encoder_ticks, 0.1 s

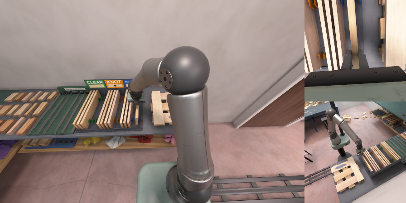R joints -25 22 6 114 -13 29 39, 497 240 172, 27 7 -96, 2 -100 -7, 15. Torso joints 579. Base. Camera 11 148 738, 67 -2 -74, -3 -100 0
1769,2299,2114,3341,1905,2383,2493,15,579,0,0,2048

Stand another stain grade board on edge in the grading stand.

1736,2340,2110,3293,1904,2378,2531,0,578,0,0,2048
